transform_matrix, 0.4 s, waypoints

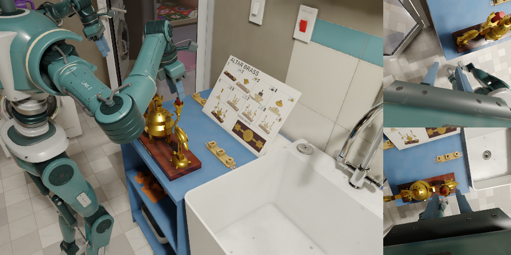R 307 -403 333, 26 -7 -96, -25 -97 0, 40. L 365 78 320, 21 -22 -95, -72 -70 0, 41. Base. Camera -263 -976 786, 60 54 -59, 68 -74 2
right matrix: 0.933 -0.252 0.256 0.307 -0.242 -0.968 -0.067 -0.403 0.264 0.001 -0.964 0.333; gripper: 0.040
left matrix: 0.665 -0.716 0.213 0.365 -0.682 -0.698 -0.217 0.078 0.304 -0.001 -0.953 0.320; gripper: 0.041
base: 0.000 0.000 0.000

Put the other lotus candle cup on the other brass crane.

right matrix: 0.934 -0.252 0.254 0.251 -0.243 -0.968 -0.068 -0.444 0.263 0.001 -0.965 0.371
left matrix: 0.665 -0.716 0.213 0.364 -0.682 -0.698 -0.217 0.078 0.304 -0.001 -0.953 0.320
